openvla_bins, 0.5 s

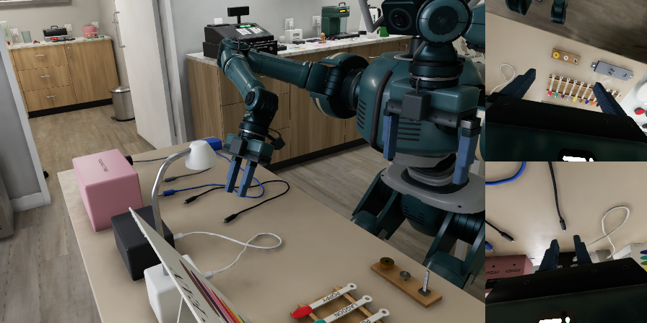R -15 64 897, -28 96 1, 74 22 -64, 29. L 277 1 601, 6 92 39, 54 30 -79, 110. Base. Camera 484, -6 -92 -39

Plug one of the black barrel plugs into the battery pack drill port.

121 165 136 128 131 129 67 128 128 128 128 128 128 255 128 128 128
